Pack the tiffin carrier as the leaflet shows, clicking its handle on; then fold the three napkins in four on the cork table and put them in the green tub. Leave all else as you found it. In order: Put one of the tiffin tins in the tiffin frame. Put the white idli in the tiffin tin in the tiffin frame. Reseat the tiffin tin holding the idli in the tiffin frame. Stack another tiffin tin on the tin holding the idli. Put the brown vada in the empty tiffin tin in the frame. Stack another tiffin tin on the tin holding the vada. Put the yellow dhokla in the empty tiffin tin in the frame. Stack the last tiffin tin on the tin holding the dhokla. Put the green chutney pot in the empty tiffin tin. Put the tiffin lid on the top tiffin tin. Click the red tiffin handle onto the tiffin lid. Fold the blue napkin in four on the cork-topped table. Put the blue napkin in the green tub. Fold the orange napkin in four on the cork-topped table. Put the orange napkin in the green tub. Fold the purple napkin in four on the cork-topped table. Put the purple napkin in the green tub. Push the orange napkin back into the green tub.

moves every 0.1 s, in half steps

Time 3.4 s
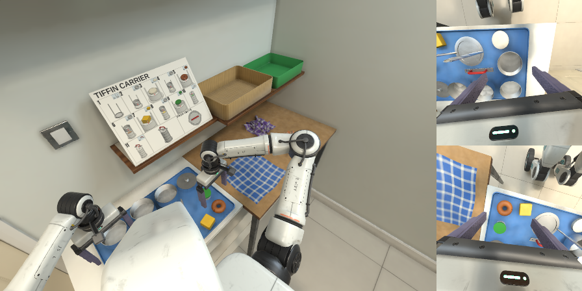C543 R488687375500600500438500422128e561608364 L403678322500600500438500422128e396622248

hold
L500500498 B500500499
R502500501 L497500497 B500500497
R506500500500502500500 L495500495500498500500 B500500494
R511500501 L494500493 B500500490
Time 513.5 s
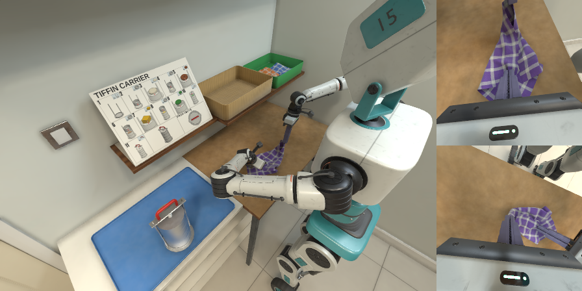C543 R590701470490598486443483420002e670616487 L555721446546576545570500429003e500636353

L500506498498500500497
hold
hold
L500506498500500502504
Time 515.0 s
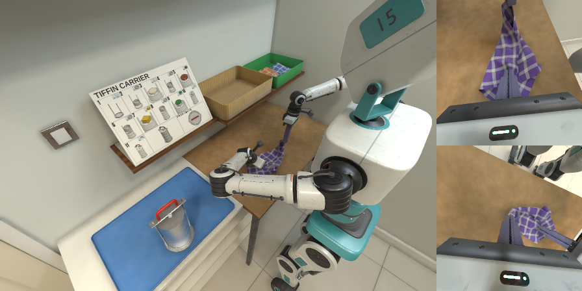C543 R590700470490598486444483419002e669616487 L555718446546577545570500429002e498634352

R498488499 L495452495
R498488499500498498500 L494452493
R496488501500496500500 L497454495
R496490501 L497458497
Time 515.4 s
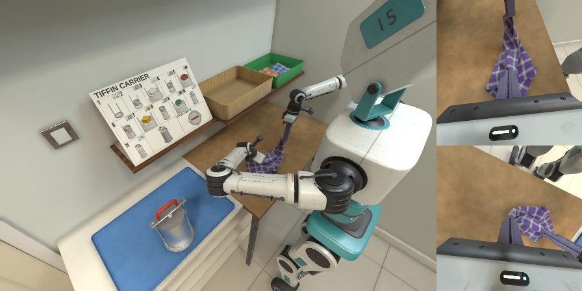C543 R589698470491599487445484418002e669615488 L553707444545577545570500429002e496627349

R500492500502498500500 L499470496
R500494500 L498482499
L500492498
L500498500
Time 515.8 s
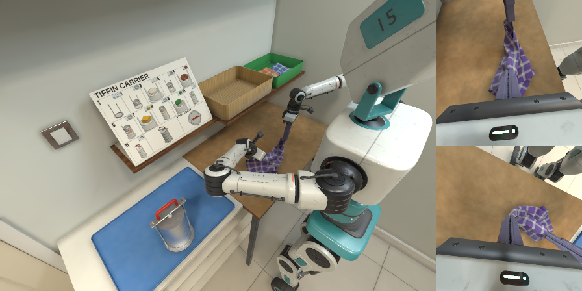C543 R589696470491599487446485417002e668615488 L553702444546577545570500429002e495625348

hold
hold
hold
R496492499500498500500 L495490495
R491480498500496498500 L491478490
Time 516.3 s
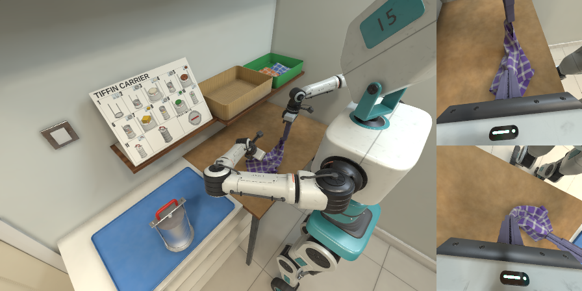C543 R589695470491599487446484417002e668614488 L552701443546577545570500429002e495624348

R486466495501492498500 L484462484
R480458495502490500500 L478452479
R478452495502488500500 L476444477
R476448494503488497500 L477442475
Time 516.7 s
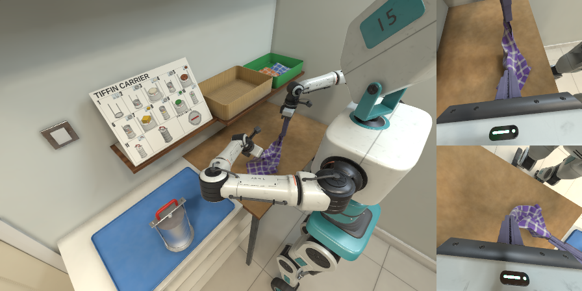C543 R584685469493599488453486413002e663611488 L547690438546577545570500429002e492619341

R475448492504488499500e469470501 L475442475
R475450490502488500500 L473444474
R475450490502488500500 L473442474
R472452488502488500500e484488502 L473442476e497472464
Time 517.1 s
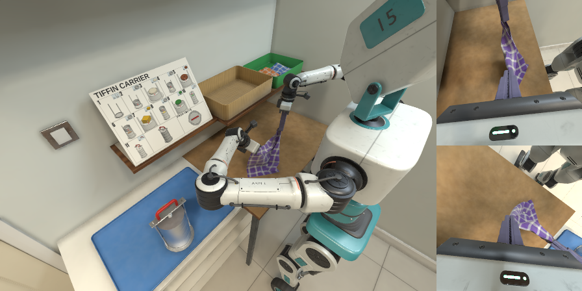C543 R578674466495599490461488409002e656605489 L541677433546577545570500429002e491614331

R473452484500488500500e462478497 L471444476e501470465
R473452484501490498500 L471444474
R472450486502490500500 L469444477
R474450488500488500500 L472442478
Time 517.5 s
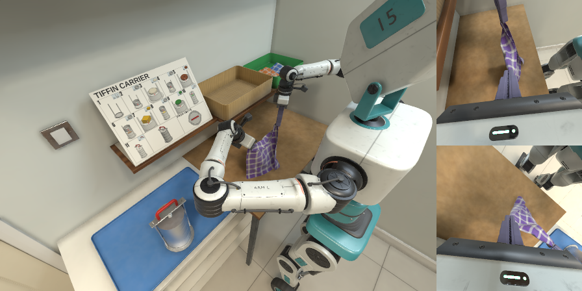C543 R572663463496599490469490405002e649600488 L535664427546577545570500429002e491609324

R479450491500490500500 L475440482
R482448492500490500500 L478438485
R484452492500490500500 L481442488
R486456495500492500500 L484450492
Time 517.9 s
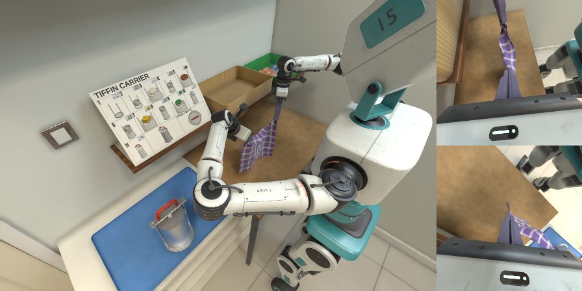C543 R568652461497599490476489403002e643596486 L530651424546577545570500429002e492605319

R491468498500494500500 L490462494
R494480500500496500500 L495476495
R498492499
R498498499 L498498500
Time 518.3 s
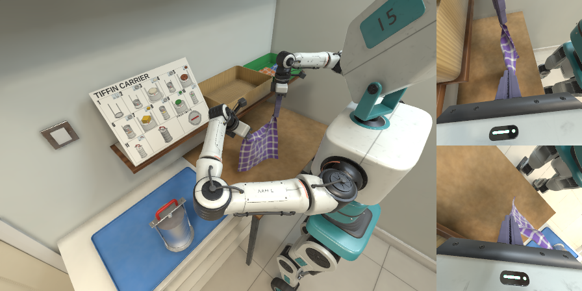C543 R567648461498599490479489403002e641594485 L529646423546577545570500429002e492603318

hold
hold
hold
hold
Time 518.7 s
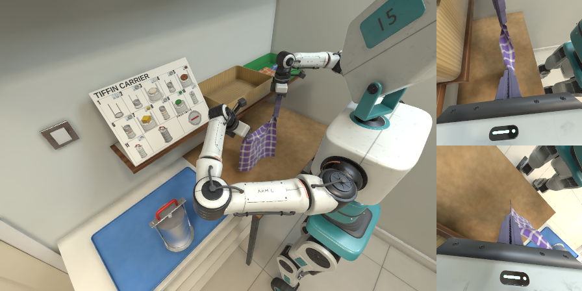C543 R567648461498599490479489403002e641594485 L529646423546577545570500429002e492603318

hold
hold
hold
hold
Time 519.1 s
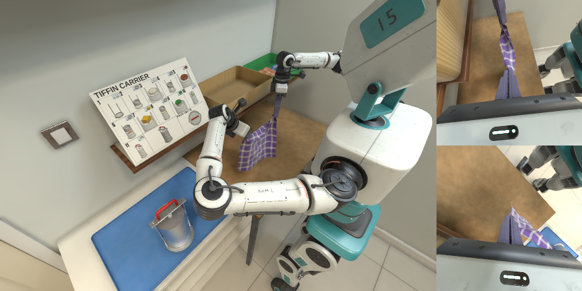C543 R567648461498599490479489403002e641594485 L529646423546577545570500429002e492603318

hold
hold
hold
hold
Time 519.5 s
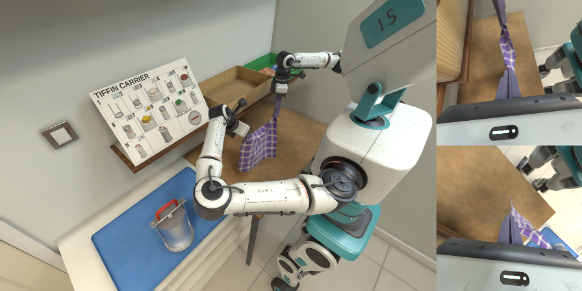C543 R567648461498599490479489403002e641594485 L529646423546577545570500429002e492603318

hold
hold
hold
hold
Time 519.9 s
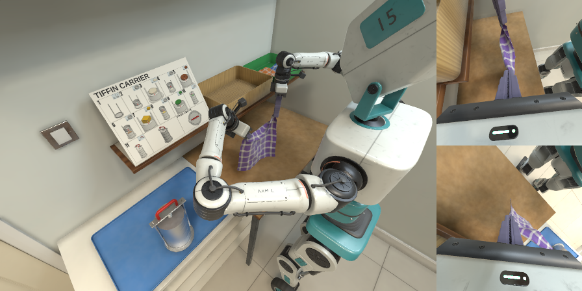C543 R567648461498599490479489403002e641594485 L529646423546577545570500429002e492603318

hold
hold
hold
hold
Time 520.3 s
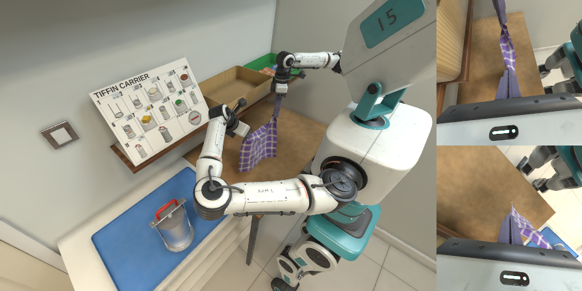C543 R567648461498599490479489403002e641594485 L529646423546577545570500429002e492603318

hold
hold
hold
hold
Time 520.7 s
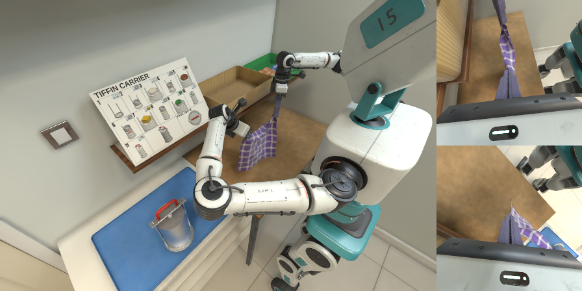C543 R567648461498599490479489403002e641594485 L529646423546577545570500429002e492603318

hold
hold
hold
hold
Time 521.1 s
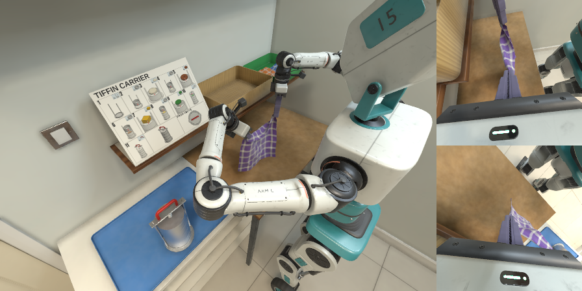C543 R567648461498599490479489403002e641594485 L529646423546577545570500429002e492603318

hold
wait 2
R499500502500498500500 L498500500
R497500505500494500500 L495500503502500501500
R498500509498490500500 L493502504505500505500
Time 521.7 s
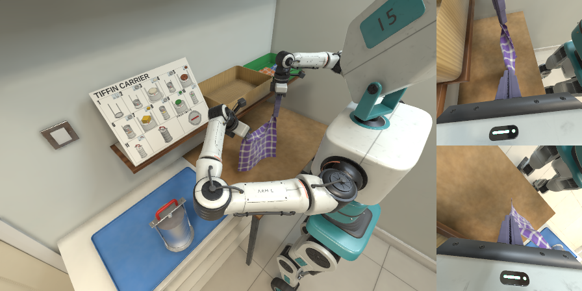C543 R567648462498599489482489402002e640594485 L528646424545576546570501429002e492603318

R497500511498486500500 L491502504505500505500
R495500512498486500500 L489500507505500505500
R495500512500486500500 L489502507506500507500
R495500512500484500500 L489502505506500507500
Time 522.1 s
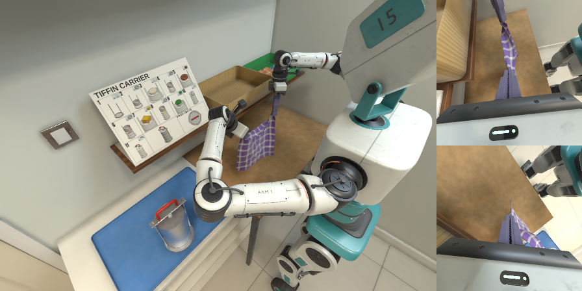C543 R566648465499599488493488401002e639595485 L526647425541576549570508429002e492604317

R495498512498484500500 L489502505505500505500
R495500512498486500500e493496498 L489502507505500505500
R494500510498488500500 L491502506505500505500
R496498507498492500500 L494500501503500503500
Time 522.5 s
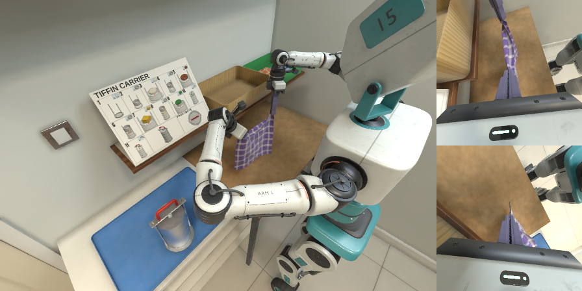C543 R565648467500599486503486401002e638595485 L524647426539576552570513429002e492604316

R499500504500494500500 L496500501
L499500502500500502500
hold
R500500500
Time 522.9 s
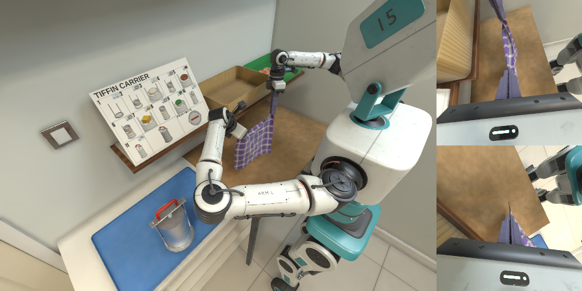C543 R565648467500599486505486401002e638595485 L523647426538576552570514430002e492604317

hold
hold
hold
hold
hold
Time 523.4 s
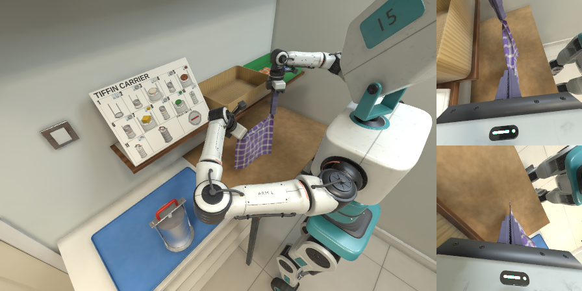C543 R564648467500599486504486401002e638595485 L523647426538576552570514430002e492604317

hold
hold
hold
R498500500501500504500
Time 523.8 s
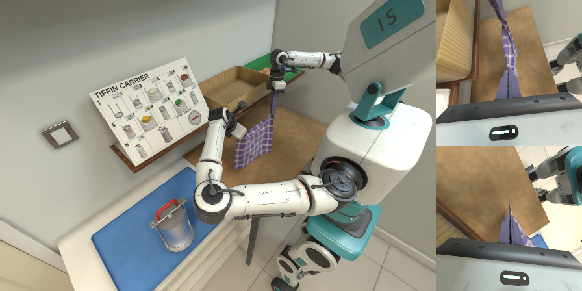C543 R564648467500599486505486401002e638595485 L523647426538576552570514430002e492604317

R499502502500502508500 L498502500502500500500
R497502503499502513500 L497502503502500501500
R495502503500502516500 L497502503
R495504505500504518500 L497502505503500503500e500494502
